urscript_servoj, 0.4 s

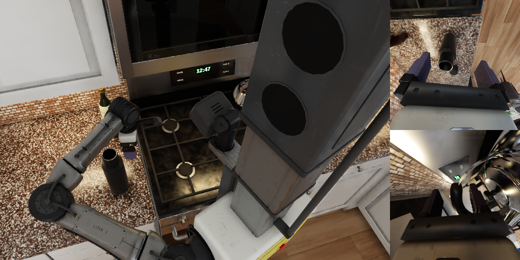R joints 28 53 13 70 101 -68 -126, 584 -600 242, 82 51 -25, -39 19 -90, 57. L joints 106 37 -84 107 107 -101 132, 467 136 354, 0 0 -100, -85 52 0, 94. Torso joints 417. Camera -154 360 1271, 47 -38 -80, -59 -80 4
servoj([0.4929, 0.9164, 0.2217, 1.2143, 1.7627, -1.1848, -2.1950]) # right
rq_move(100) # right
servoj([1.8575, 0.6379, -1.4662, 1.8716, 1.8738, -1.7570, 2.2981]) # left
rq_move(0) # left
set_torso([0.417])

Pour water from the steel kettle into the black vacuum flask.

servoj([0.5239, 0.8976, 0.1930, 1.1992, 1.7433, -1.1719, -2.1972]) # right
